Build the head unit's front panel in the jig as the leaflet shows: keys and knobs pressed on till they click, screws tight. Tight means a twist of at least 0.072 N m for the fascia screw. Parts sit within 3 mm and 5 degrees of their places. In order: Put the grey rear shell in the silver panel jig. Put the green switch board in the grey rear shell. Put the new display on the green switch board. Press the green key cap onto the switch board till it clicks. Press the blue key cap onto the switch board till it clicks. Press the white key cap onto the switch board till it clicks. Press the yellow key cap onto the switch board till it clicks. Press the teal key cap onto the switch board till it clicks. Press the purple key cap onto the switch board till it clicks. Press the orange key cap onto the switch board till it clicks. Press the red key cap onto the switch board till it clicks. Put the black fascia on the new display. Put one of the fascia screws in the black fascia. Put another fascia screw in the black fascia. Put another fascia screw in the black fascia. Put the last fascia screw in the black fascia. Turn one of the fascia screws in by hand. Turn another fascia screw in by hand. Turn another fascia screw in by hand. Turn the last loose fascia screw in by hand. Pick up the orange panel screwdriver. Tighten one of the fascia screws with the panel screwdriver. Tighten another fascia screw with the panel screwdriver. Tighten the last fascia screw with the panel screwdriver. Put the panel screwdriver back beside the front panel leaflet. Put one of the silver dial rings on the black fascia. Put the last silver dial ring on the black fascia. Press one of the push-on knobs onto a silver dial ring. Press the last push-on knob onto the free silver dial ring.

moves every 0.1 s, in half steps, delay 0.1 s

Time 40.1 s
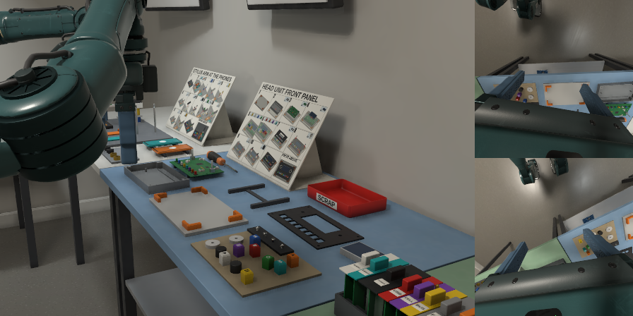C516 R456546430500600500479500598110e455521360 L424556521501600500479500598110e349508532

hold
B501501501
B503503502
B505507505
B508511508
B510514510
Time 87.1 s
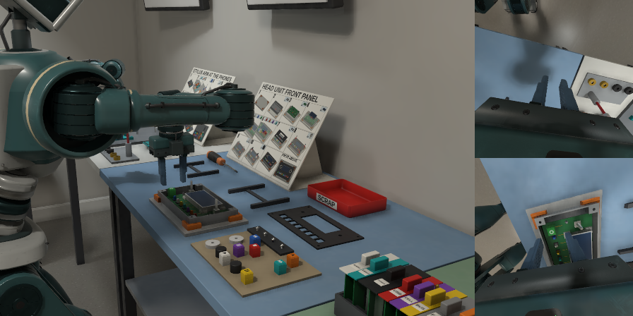C516 R453606575501600501589499546044e495546513 L401594649500600500452500588023e326542642

R564494420499498502500
R567500415
R568502413498498499500e520490388
R568500413498496499500e509488393
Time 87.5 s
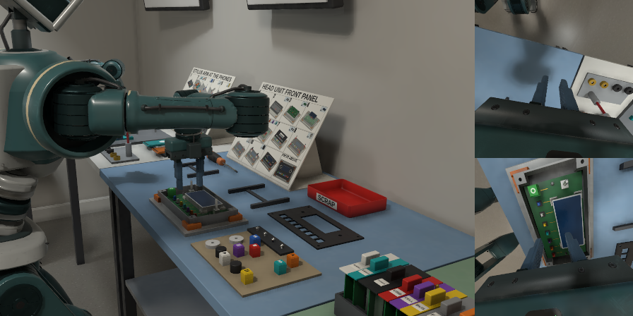C516 R467605558500600501588499548044e501544493 L401594649500600500452500588023e326542642

R567500415e502488390
R568500413500498500500
R568500413500498500500
R568502413497496501500
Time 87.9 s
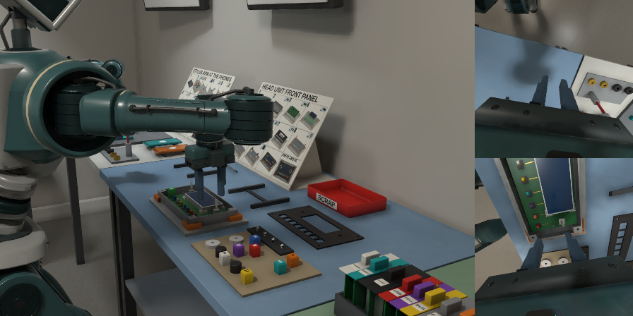C516 R482604540501600502587499550044e502542469 L401594649500600500452500588023e326542642

R568500413
R569500416498498499500
R566502417500498500500
R562506422500498500500
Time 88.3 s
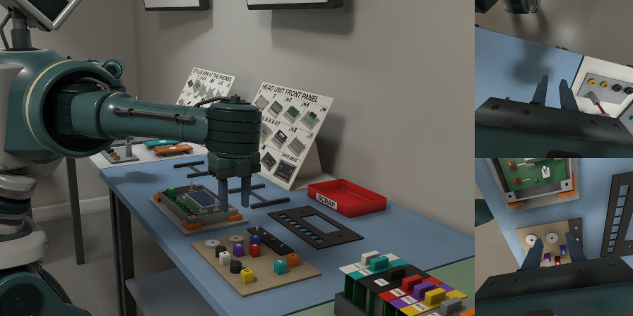C516 R497605521501600501586499552044e495542448 L401594649500600500452500588023e326542642

R546520442
R528534466
R514534483
R505526496
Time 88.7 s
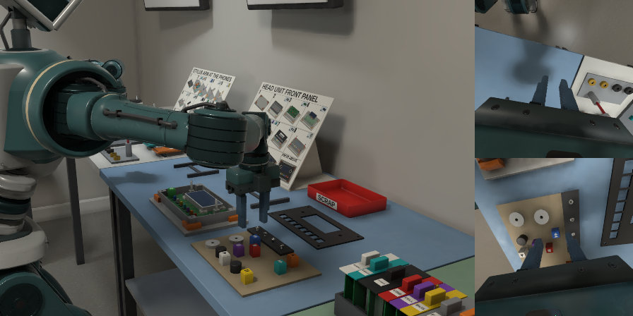C516 R505610510500600501585499552044e489542437 L401594649500600500452500588023e326542642

R500514500
R499506502
hold
hold
hold
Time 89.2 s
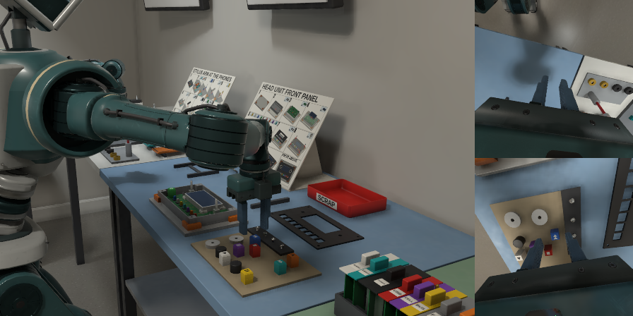C516 R506612510500600501585499552044e489543437 L401594649500600500452500588023e326542642

R500500500
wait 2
R502506501500504500483
R502512501500506500500
R503522499500508500500
R503530499
R502528501500504500500
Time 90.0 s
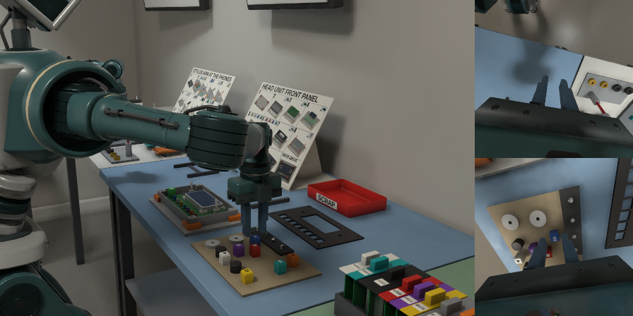C516 R506615510500600501587499549027e489544437 L401594649500600500452500588023e326542642

R500518500
R500508500
R500502500
hold
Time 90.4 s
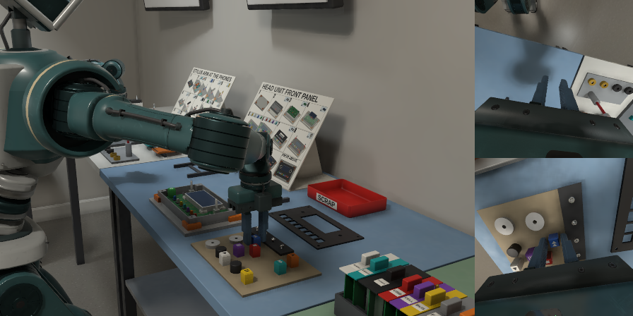C516 R506619510500600501588499547027e490545438 L401594649500600500452500588023e326542642

R500500500500500500473
hold
hold
hold
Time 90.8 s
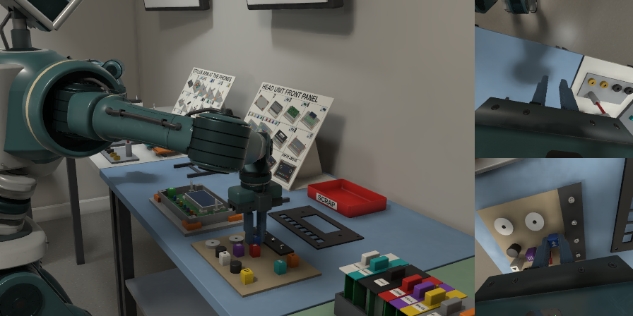C516 R506619510500600501588499547018e490545438 L401594649500600500452500588023e326542642

R500498500
R500486500
R499470502
R499448502e497484493
R498432503e498476492
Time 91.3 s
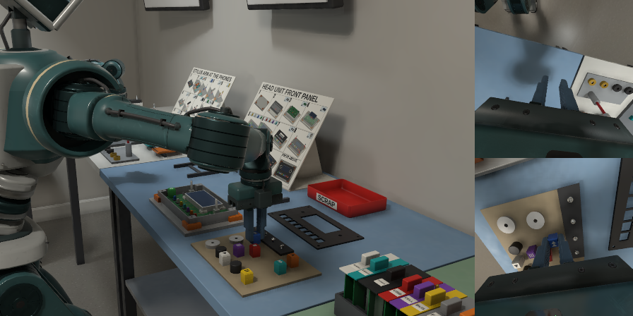C516 R506616510501600501588499547017e490544438 L401594649500600500452500588023e326542642

R488436514e502484504 L500500500
R475452529e512492518
R457474553
R443490570
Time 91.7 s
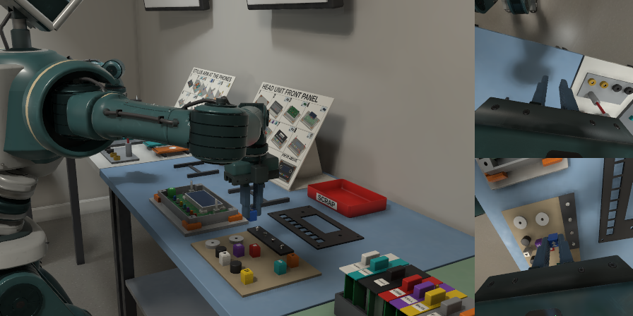C516 R503603513501600501588499547017e490541439 L401594649500600500452500588023e326542642

R435498579
R434500581
R434500581
R435500579e526494594
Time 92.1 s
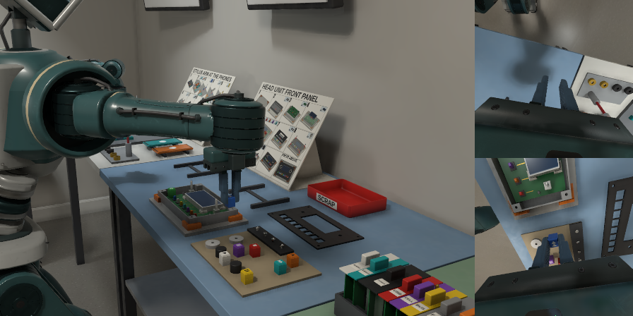C516 R490602529501600500588499547017e498541454 L401594649500600500452500588023e326542642

R435500579e518494602
R435500579
R433500578
R435500579
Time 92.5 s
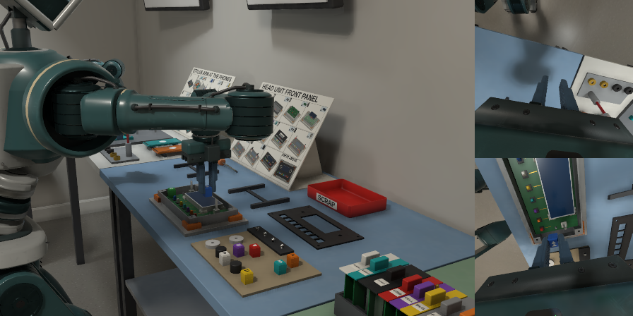C516 R476602546500600500588500547017e502541476 L401594649500600500452500588023e326542642

R435500579
R436500577
R439504572
R448512564501502498500
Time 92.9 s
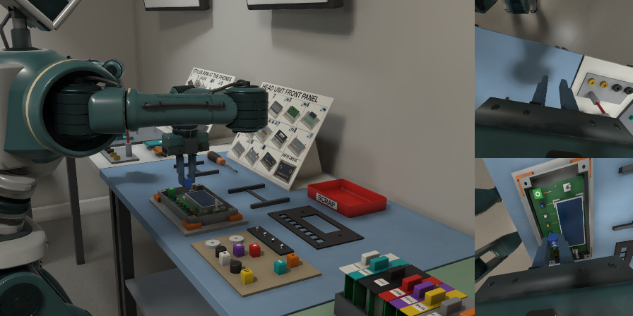C516 R462602563500600500588500547017e500542498 L401594649500600500452500588023e326542642

R465528541
R484540520502500501500
R496538507
R500526500
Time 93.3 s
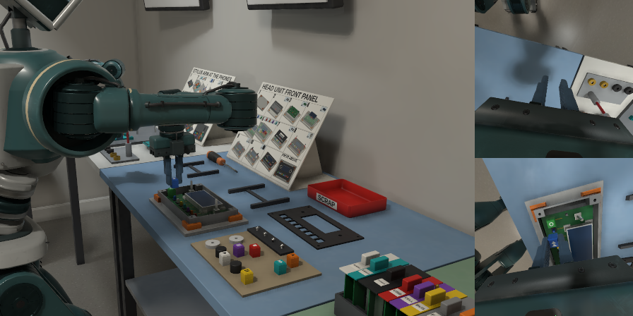C516 R454607573501600500589499546017e496546510 L401594649500600500452500588023e326542642

R500514500
R500506500
hold
hold
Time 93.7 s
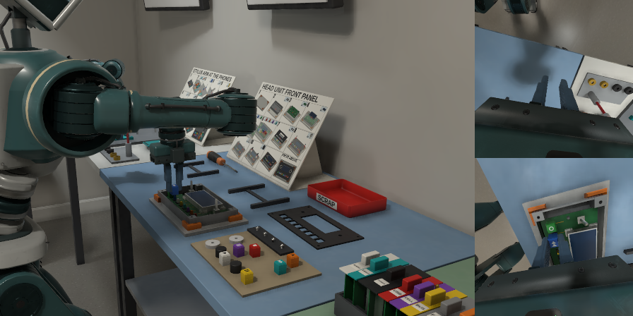C516 R453611573500600501589500546017e496548510 L401594649500600500452500588023e326542642

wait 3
R500504500
R500508500
R500512500500502500500
R502516501
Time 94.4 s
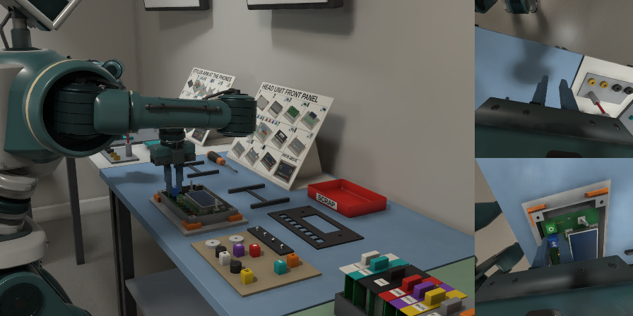C516 R454612573500600501589500546017e496548510 L401594649500600500452500588023e326542642

R501520498
R501520498
R500516500e499502502
R500516500e498502503
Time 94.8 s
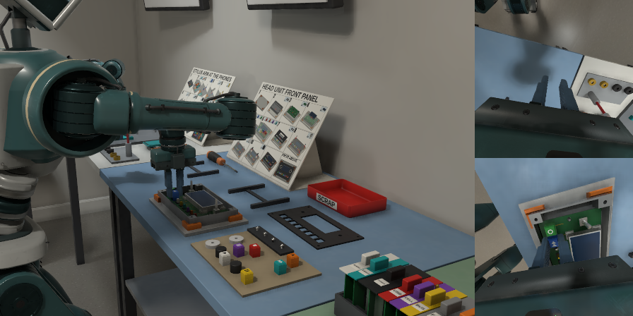C516 R454615573500600501589500546017e496550510 L401594649500600500452500588023e326542642

Re499504502
hold
hold
hold
